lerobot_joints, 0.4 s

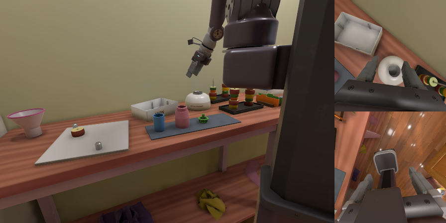R joints -14 -2 30 120 0 33 14, 327 -124 1107, 0 0 -100, 0 -100 0, 94. L joints 29 17 34 107 -90 25 -41, 368 466 1056, 9 54 -84, 99 -14 2, 61. Torso joints 835. Base. Camera -460 147 1141, 82 48 -31, 49 -87 -5
{"right_j1.pos": -13.5, "right_j2.pos": -2.1, "right_j3.pos": 30.0, "right_j4.pos": 119.6, "right_j5.pos": 0.0, "right_j6.pos": 32.6, "right_j7.pos": 13.5, "right_grip.pos": 100, "left_j1.pos": 28.6, "left_j2.pos": 17.2, "left_j3.pos": 34.2, "left_j4.pos": 106.6, "left_j5.pos": -90.4, "left_j6.pos": 25.4, "left_j7.pos": -41.2, "left_grip.pos": 65, "t1.pos": 834.6, "forward.pos": 0.0, "left.pos": 0.0, "turn_left.pos": 0.0}

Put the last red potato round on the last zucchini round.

{"right_j1.pos": -13.6, "right_j2.pos": -2.8, "right_j3.pos": 30.9, "right_j4.pos": 119.0, "right_j5.pos": -0.1, "right_j6.pos": 32.9, "right_j7.pos": 13.6, "right_grip.pos": 100, "left_j1.pos": 41.8, "left_j2.pos": 15.6, "left_j3.pos": 37.4, "left_j4.pos": 109.3, "left_j5.pos": -98.8, "left_j6.pos": 26.6, "left_j7.pos": -31.8, "left_grip.pos": 65, "t1.pos": 834.0, "forward.pos": 0.1, "left.pos": 0.0, "turn_left.pos": 0.0}
